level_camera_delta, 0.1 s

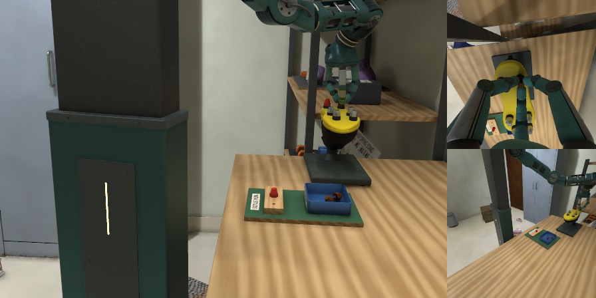R 338 193 1325, 9 99 5, 74 -3 -67, 8, tips 0 -13 151, 10 6 152, -11 6 151. Base. Camera 1207, 0 25 97, 100 -1 0

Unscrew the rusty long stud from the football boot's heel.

R499500500497469499492t500510495i487492492m511493493 B500500500
